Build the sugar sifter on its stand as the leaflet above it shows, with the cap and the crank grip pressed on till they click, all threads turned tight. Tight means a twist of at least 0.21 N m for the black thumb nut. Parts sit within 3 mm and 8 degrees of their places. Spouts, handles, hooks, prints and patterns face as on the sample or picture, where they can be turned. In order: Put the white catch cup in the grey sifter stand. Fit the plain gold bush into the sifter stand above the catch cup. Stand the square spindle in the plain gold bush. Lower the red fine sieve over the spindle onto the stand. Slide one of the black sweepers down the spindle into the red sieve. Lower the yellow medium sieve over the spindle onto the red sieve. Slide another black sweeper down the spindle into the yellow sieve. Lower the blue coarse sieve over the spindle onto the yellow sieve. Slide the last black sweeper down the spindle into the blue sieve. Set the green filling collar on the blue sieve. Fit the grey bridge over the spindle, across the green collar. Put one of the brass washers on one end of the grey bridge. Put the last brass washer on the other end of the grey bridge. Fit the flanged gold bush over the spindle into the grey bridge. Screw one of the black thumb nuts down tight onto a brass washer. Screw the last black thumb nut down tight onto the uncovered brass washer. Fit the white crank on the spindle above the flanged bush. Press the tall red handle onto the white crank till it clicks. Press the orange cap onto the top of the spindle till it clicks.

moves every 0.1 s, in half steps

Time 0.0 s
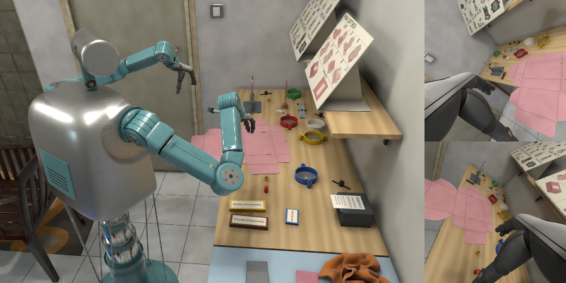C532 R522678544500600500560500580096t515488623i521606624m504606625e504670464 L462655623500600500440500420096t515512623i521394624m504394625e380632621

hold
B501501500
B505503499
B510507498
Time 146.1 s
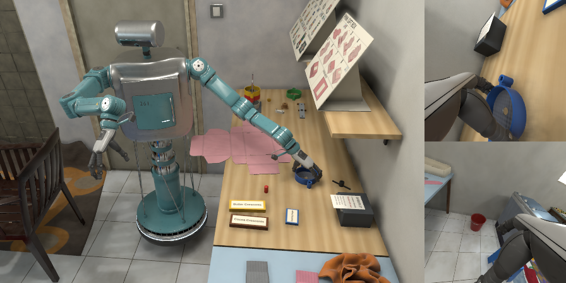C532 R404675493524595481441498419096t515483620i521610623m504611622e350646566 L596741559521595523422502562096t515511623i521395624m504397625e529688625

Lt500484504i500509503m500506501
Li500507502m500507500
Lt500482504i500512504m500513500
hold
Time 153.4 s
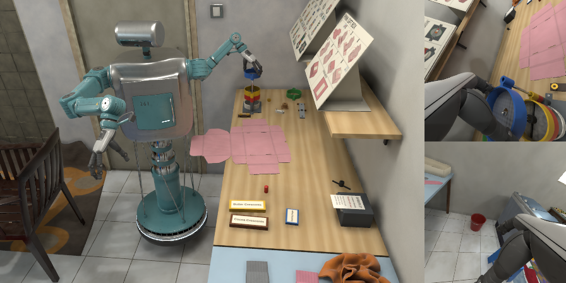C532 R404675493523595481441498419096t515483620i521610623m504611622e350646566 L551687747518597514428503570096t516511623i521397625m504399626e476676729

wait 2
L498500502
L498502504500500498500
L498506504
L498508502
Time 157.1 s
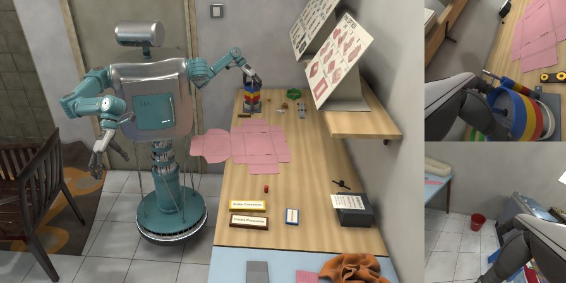C532 R404675493523595481441498419096t515483620i521610623m504611622e350646566 L551709748519597515428504569096t515513623i521396625m504398625e473687723

Lt500501499i500497499m500498500
Lt500501499i500497499m500497500
Lt500504497i500493496m500492497
Lt501504497i500495497
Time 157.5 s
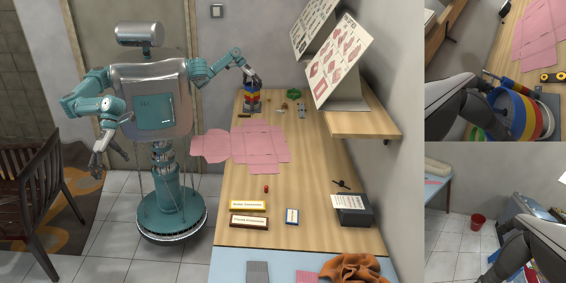C532 R404675493524595481441498419096t515483620i521610623m504611622e350646566 L551708748519597515428504569096t514517620i521393624m504392624e473687723

Lt501502499
hold
Lt500499501i501496498
hold
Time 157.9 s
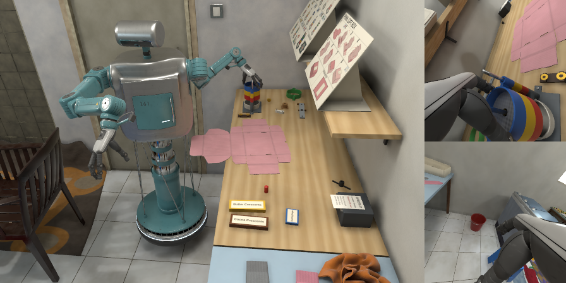C532 R404675493524595481441498419096t515483620i521610623m504611622e350646566 L551708748519597515428504569096t515517621i521393624m503389623e473686723

hold
hold
L500494500
L500474500500502500500
L498448498
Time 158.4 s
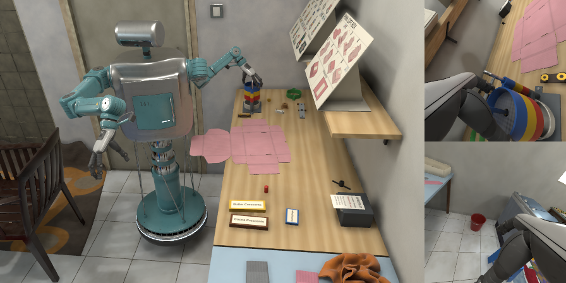C532 R404675493523595481441498419096t515483620i521610623m504611622e350646566 L551706748519597514428504570096t515517620i521393624m503389623e473685724

L498420498
L500404500
L500414500
L500438500
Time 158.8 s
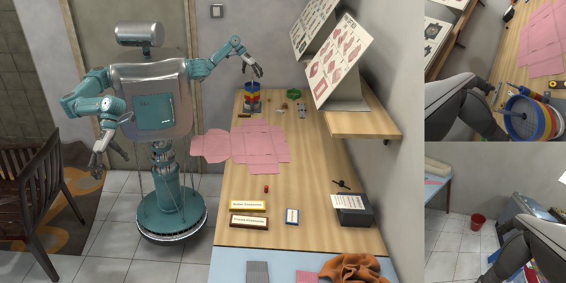C532 R404675493524595481441498419096t515483620i521610623m504611622e350646566 L551689747519597515429504570096t515517620i521393624m503389623e474676728

L500468500500500500500
hold
hold
hold
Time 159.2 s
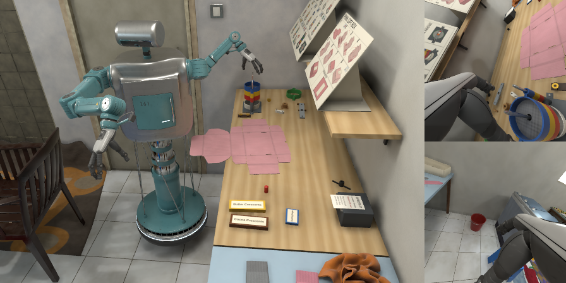C532 R404675493523595481441498419096t515483620i521610623m504611622e350646566 L551685747519597515429504570096t515517620i521393624m503389623e475674729

B504500500
B513499500
B525497501
B537496502
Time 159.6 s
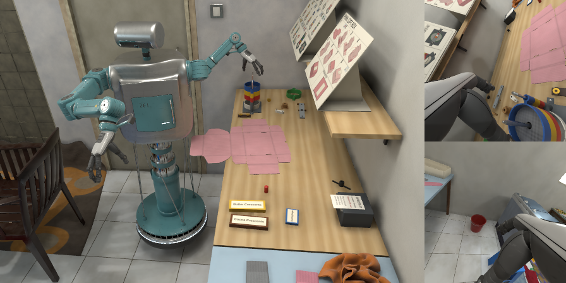C532 R404674486524595481441498419096t515483620i521610623m504611622e351646561 L551685741519597514429504570096t515517620i521393624m503389623e475674724

B548495502
B556494502
B560493502
B562493502
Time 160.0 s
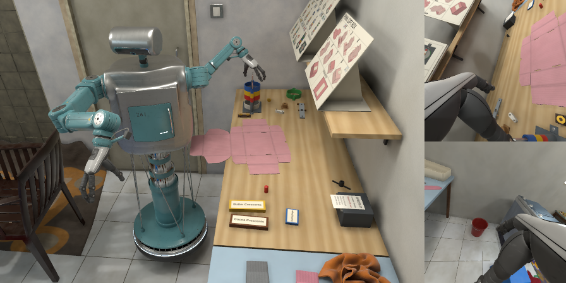C532 R406675460524595481442498419096t515483620i521610623m504611622e352646537 L551685716519597515428504570096t515517620i521393624m503389623e475674701

B562494502
B559494502
B553495502
L500500502 B544495502
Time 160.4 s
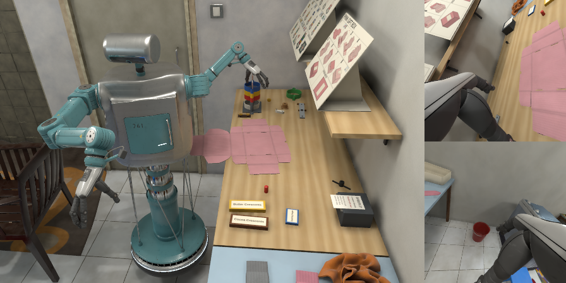C532 R409675435524595482442499418096t515483620i521610623m504611622e354646510 L552685691519597515428504569096t515517620i521393624m503389623e476674675

B534496502
B522498501
B510499500
hold
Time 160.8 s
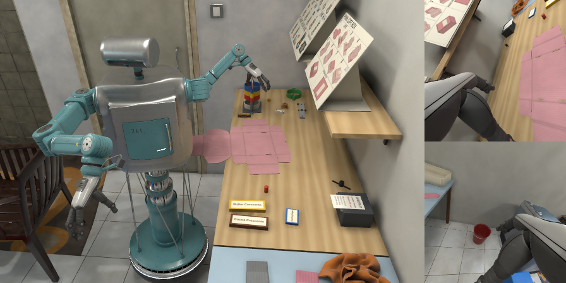C532 R410675426524595482443498418096t515483620i521610623m504611622e355646499 L552685683519597515428503569096t515517620i521393624m503389623e477674664

hold
hold
hold
hold
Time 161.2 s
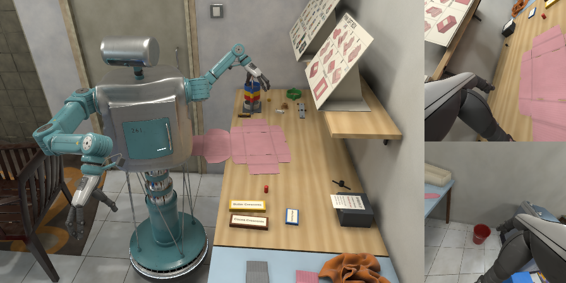C532 R409675427524595481443498418096t515483620i521610623m504611622e355646499 L552685684519597515428504569096t515517620i521393624m503389623e477674664

hold
L507504486t500499501i500501500m501501501
L517510469t500493504i500508502m501507503
L533518443502500498500t500488504i500513501m500512502
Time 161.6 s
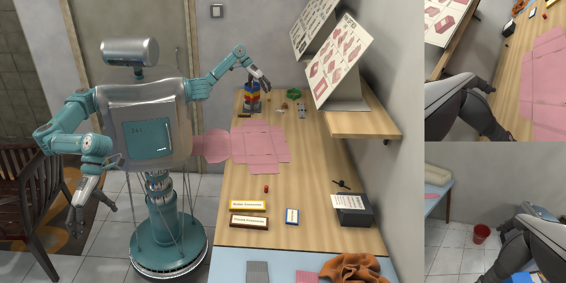C532 R409675427524595481443498418096t515483620i521610623m504611622e355646499 L555686680519597515428504569096t515514622i521401626m504393625e477675664

L544526422t500487503i500509500m500512502
L550530406t500487501i500506498m500511500e527542479
L553532400502500498500t500489500i500507499m500512500e543556468
L555530400i500511500m500512500e548552466
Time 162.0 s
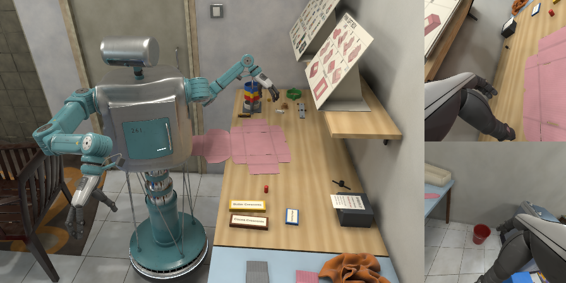C532 R409675427524595481443498418096t515483620i521610623m504611622e355646499 L566693660520596517427503569072t515497625i521412625m504409625e482684659

L555530400502500496500t500494499i500513500m500512500e543542468
L553530400t500490500i500512500m500512500e539532472
L553532400t500488500i500512500m500512500e541528472
L553532400500502498500t500489500i500505500m500512500e545524470
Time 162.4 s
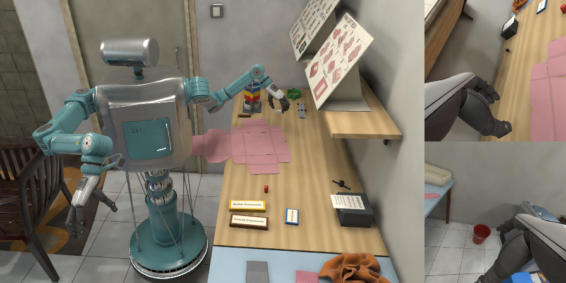C532 R409675427524595481443498418096t515483620i521610623m504611622e355646499 L577699640522596518428503569045t515486624i521428625m504424625e492691653

L555530400502502496500t500490500i500505500m500505500e547522468
L553530400t500490500m500505500e550520464
L553530400502500498500t500498500i500505500m500501500
L555532400502500498500t500499500i500501500m500502500
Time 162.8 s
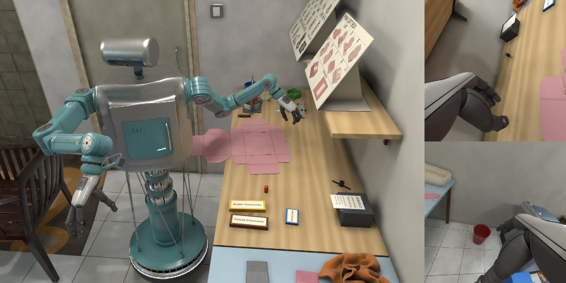C532 R409675427524595481443498418096t515483620i521610623m504611622e355646499 L589705619523595520428503569032t515478625i521432625m504430625e502695646

L554532402t500499500
L552532402500500496500t501492498i500503499m500502499
L553530400502500496500t500497500i500499500m500501500
L553530400
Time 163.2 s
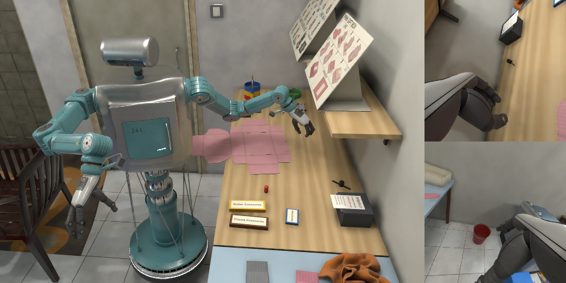C532 R409675427524595481443498418096t515483620i521610623m504611622e355646499 L601712598525595521428503569027t515474624i521433625m504431625e514697637

L555530400502502498500
L553532400
L553532400500500496500
L552532402500500496500
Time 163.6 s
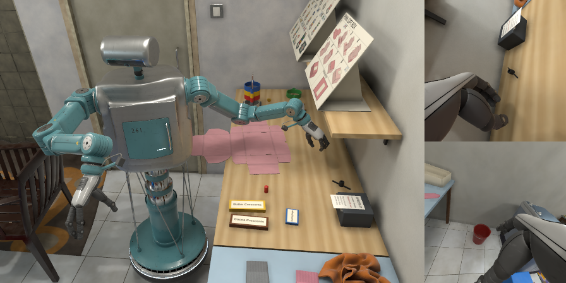C532 R409675427524595481443498418096t515483620i521610623m504611622e355646499 L612719577526594523428503569029t515475625i521431625m504431625e526695625

L553532400
L553532400502500498500
L555532400
L552530404500502496500
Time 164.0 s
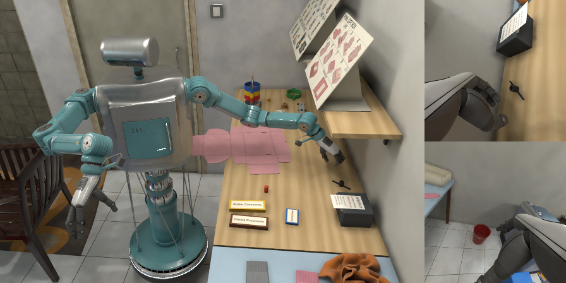C532 R409675427524595481443498418096t515483620i521610623m504611622e355646499 L624725557527593524428503569029t515475625i521431625m504431625e537691609

L548528412500502496500
L535522434
L522514455
L511508476
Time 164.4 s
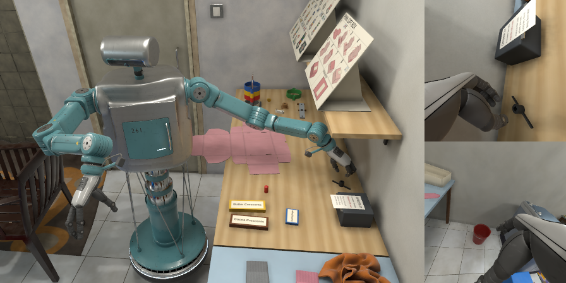C532 R409675427524595481443498418096t515483620i521610623m504611622e355646499 L631729545528593525428503570029t515475625i521431625m504431625e543685594

hold
L500502498500500500500
hold
hold
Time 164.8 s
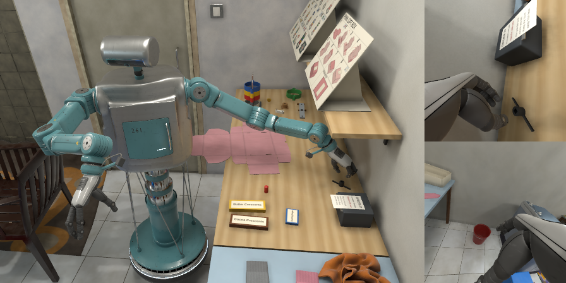C532 R409675427524595481443498418096t515483620i521610623m504611622e355646499 L631729544528593525428503570029t515475625i521431625m504431625e543685592

L500518500
L500536502
L500550500
L502552500
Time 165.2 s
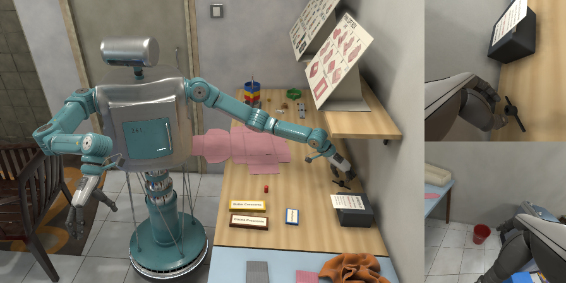C532 R409675427524595481443498418096t515483620i521610623m504611622e355646499 L631737544528593525428503570029t515475625i521431625m504431625e542686591

L500542500
L500530500
L500516500
hold
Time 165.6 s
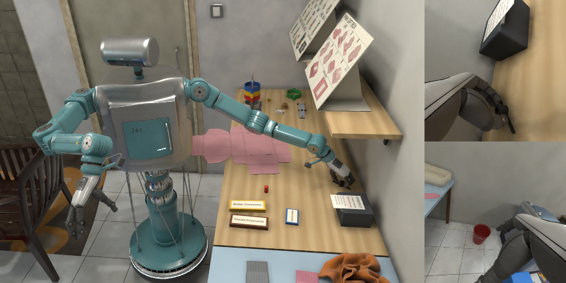C532 R409675427524595481443498418096t515483620i521610623m504611622e355646499 L631742544528593525428503570029t515475625i521431625m504431625e541687588

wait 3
Lt500497500i500503500m500503500
Lt500495500i500505500m500505500
Lt500495500i500505500m500505500
Lt500495500i500505500m500505500
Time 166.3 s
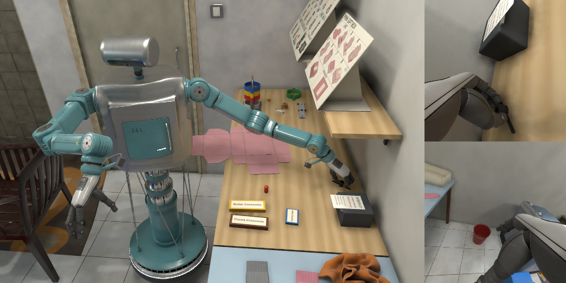C532 R409675427524595481443498418096t515483620i521610623m504611622e355646499 L631742544528593525428503570021t515471625i521435625m504436625e541688588

Lt500495500i500505500m500505500
Lt500500499i500505500m500501500
hold
Lt500494498i500502499m500502499
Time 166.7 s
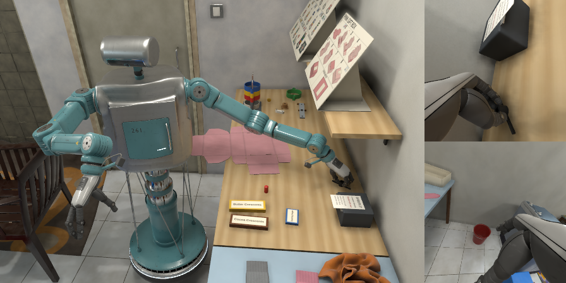C532 R409675427524595481443498418096t515483620i521610623m504611622e355646499 L631742544528593525428503570017t515471624i521440626m504438626e541687588

Lt501488497i500504498m500504498
Lt501492499i500502499m500502499
Lt500493499i500503499m500503499
Lt500492499i500504499m500504499
